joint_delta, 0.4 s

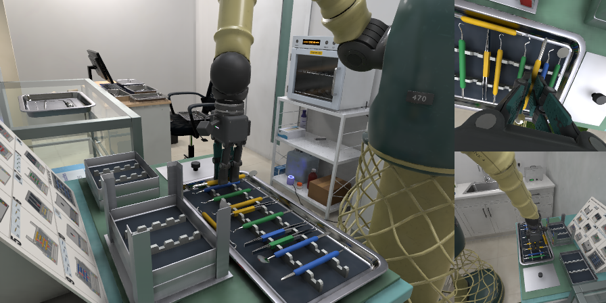R joints 140 19 10 120 -50 -29 56, 647 -248 70, 1 -1 -100, -26 -97 0, 9. Torso joints 661. Camera 1109 224 375, -66 -67 -35, -72 69 3

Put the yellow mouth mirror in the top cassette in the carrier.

R561479506454636420647497 T499
